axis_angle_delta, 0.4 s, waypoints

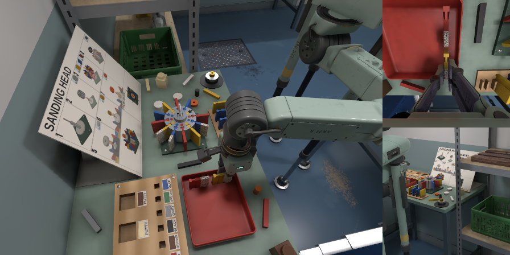R 719 132 857, 0 0 -100, -39 -92 0, 7. Base. Camera 939 286 1392, -34 -51 -79, -83 56 0

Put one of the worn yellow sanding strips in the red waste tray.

position: 0.0 0.0 -0.1; gripper: 2.2
base: 0.0 0.0 0.0
